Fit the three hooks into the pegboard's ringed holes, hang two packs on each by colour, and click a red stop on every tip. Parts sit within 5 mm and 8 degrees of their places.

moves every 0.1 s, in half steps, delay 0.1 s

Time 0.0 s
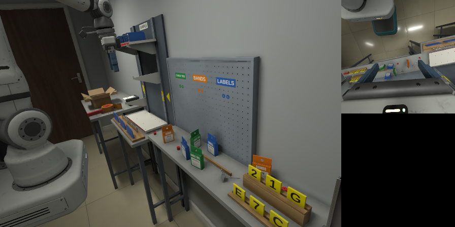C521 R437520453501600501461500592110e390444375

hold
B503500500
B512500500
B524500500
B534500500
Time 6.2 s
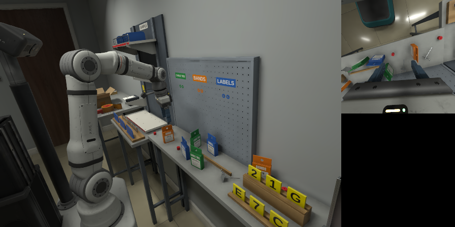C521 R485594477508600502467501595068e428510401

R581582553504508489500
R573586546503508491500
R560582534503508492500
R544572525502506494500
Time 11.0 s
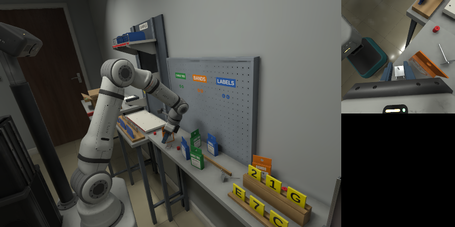C521 R475626480459590512527500596030e451520419

R511482498487500455500
R507490498491500471500
R504496499497500486500
hold
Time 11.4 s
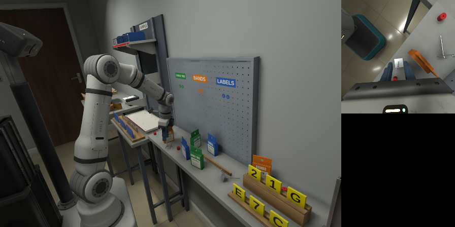C521 R477623480487599504527500596030e439515414

hold
hold
R496502501497496501486
R495504502497492501470
hold
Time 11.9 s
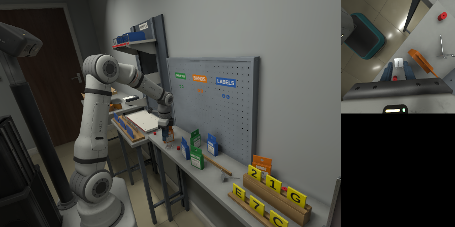C521 R477623480488599503526500596027e439515414

hold
hold
R498498499
R498486499
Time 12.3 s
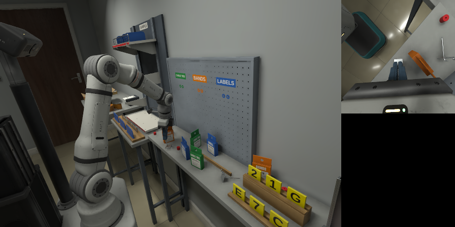C521 R476624480487599502524501597002e439515415

R500470500500498500500
R505440504501492498500
R512414509502486494500
R517394517503474491500
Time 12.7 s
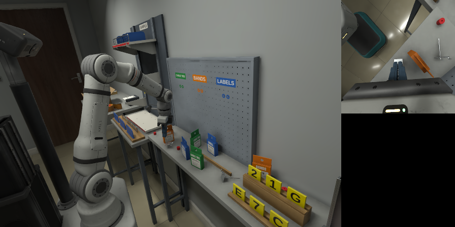C521 R477615481488599502520500598002e436513411

R520386528505462487500
R524384540506454483500
R522386551505452481500
R523390559506450479500
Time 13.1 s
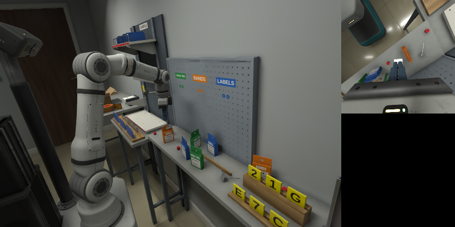C521 R480594486497600504496496600002e433512409

R523394566504452478500
R525398571501456479500
R528404574500462481500
R532420565500472487500
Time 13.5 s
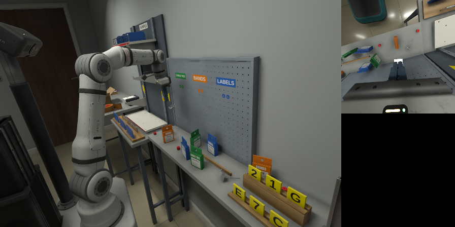C521 R485570499510599507462497592002e434514414

R533436550499482491500
R528460534500492494500
R518480519
R510492508
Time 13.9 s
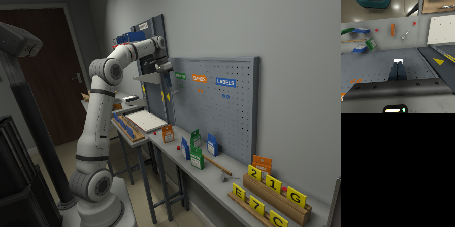C521 R491556510516598509449501586002e439519425

R503498503500500500500
hold
hold
R502500501
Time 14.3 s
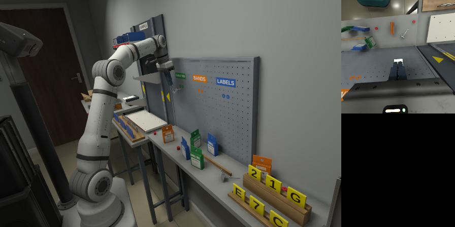C521 R492555511517598509449501586002e440520427

R506498502503500499500
R508496503
R508494503
R509496505
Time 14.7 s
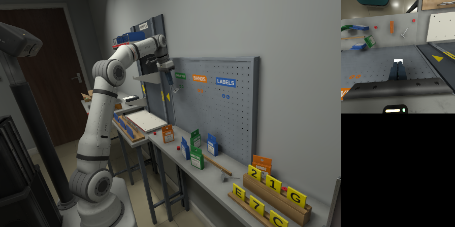C521 R493555512517598510449500586002e440521427

R509494505
R507494505
R507494505
R509496505
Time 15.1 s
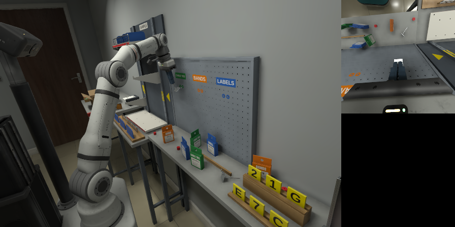C521 R495554513517598510449500586002e442522428

R509494505
R507494505
R507496505
R508496503
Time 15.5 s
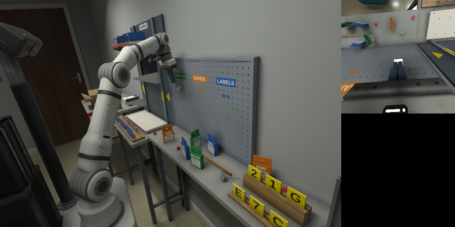C521 R497553514517598510449500586002e443524431

R508496503
R506496502
R503498503
R502498501
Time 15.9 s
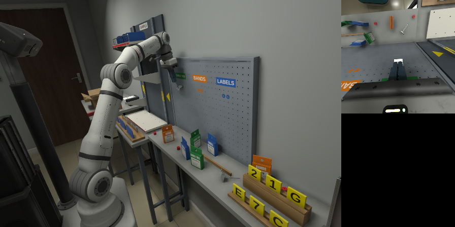C521 R498552514517598510449500586002e445525432

hold
hold
hold
R498500499504502495500
R498502499507502492500
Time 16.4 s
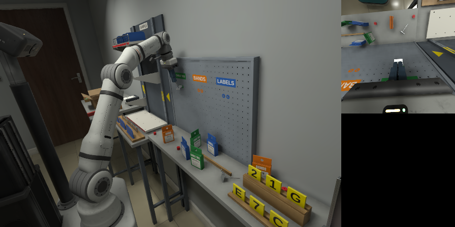C521 R498552514517598510449500586002e445525432

R496504499509500486500
R496506499510500484500
R494506498511500483500
R495508496511500481500
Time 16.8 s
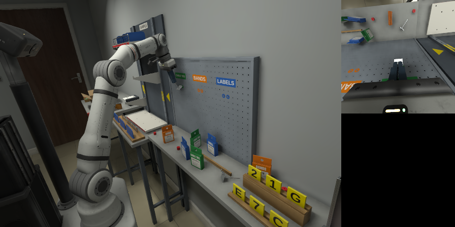C521 R497553514527595517449499586002e438519424

R495510496511500481500
R495510496512500479500
R494512498512500479500
R494514498512500479500
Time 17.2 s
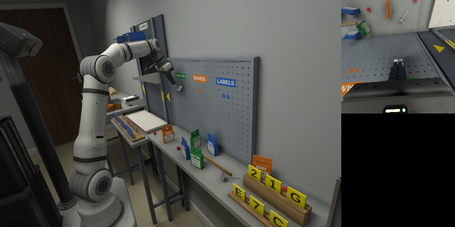C521 R497555514539589524449499586002e433515417

R495522496511500481500
R493532495510500484500
R495548496505500491500
R498558499501500496500
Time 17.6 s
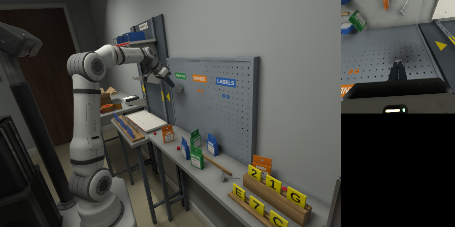C521 R496559513552579532449499586002e428512410

R502554501
R504544501
R503528499
R501518498
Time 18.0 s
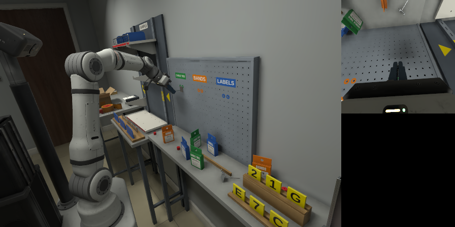C521 R496568514555576534449499586002e427511409

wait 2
R501516498494502504514
R501514498
R501510498496500505500
R501492498
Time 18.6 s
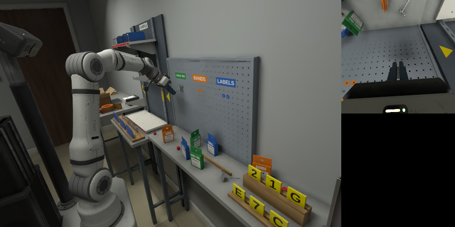C521 R496570514554578532449500586015e428512410

R491484495
R482482491500500500526
R473480486
R468486482499504502500
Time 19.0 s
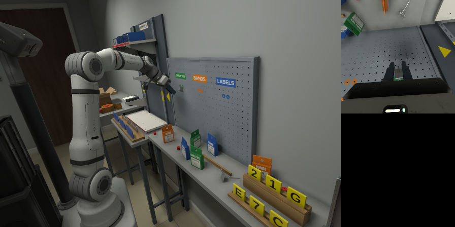C521 R494567513553578532449499586025e427511408

R465516490501510509500
R463552497500520517500
R465588509499530527500
R466610517496538535500
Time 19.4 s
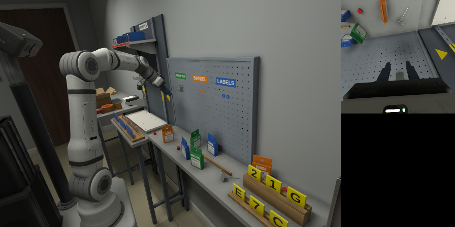C521 R487570510551581529456496590042e425511407

R471620526495542538500
R475620527491544537500
R481620529490542535500
R485618529489540530500
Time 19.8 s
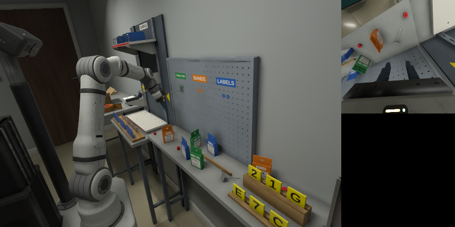C521 R481595515534593512486492599042e431517423

R493604521490532522500
R497588514493520514500
R500560506497510508500
R501536503
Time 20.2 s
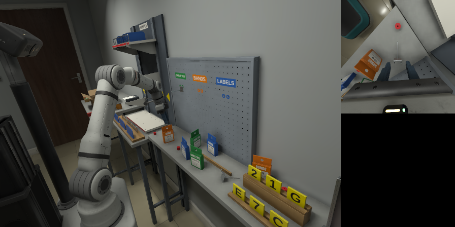C521 R479617520519598499510499600042e437527439

R501516498
R501504498500500500500
hold
hold
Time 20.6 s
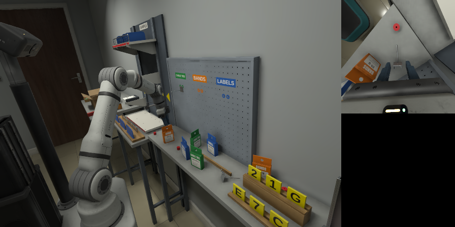C521 R479622520518598498512500599042e438529441

R500514500500502500472
R501530498500504500500
R503546497500506500500
R503552497500508500500
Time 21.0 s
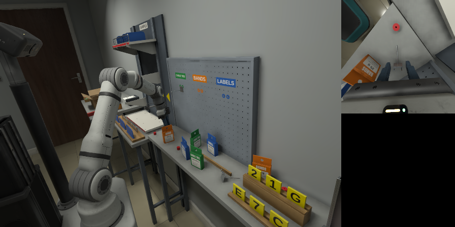C521 R479625520518598498513500599042e439530442

R503544499500506500500
R501530498500504500500
R501518498
R501510498500502500468
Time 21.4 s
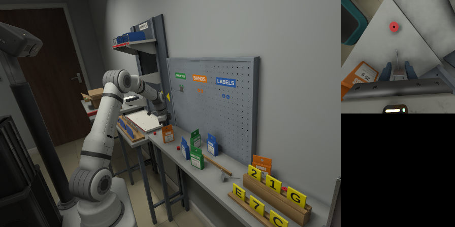C521 R479634519517598497518500598032e440532445

R500506500
hold
hold
hold
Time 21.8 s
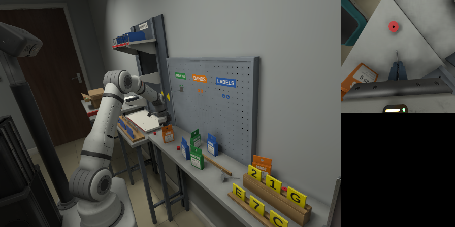C521 R480636519517598497518500598003e441533445

hold
R500496500
R498484499
R493468495501500503500
R471446481503502510500
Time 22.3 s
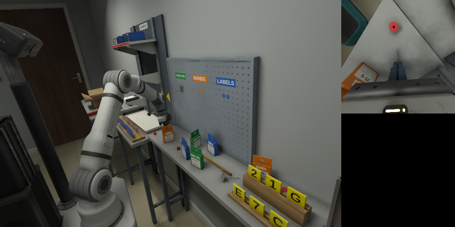C521 R479633519517599497518500598002e440532444

R448430462507504517500
R426424441510506525500
R417432425511506534500
R421452412516508544500
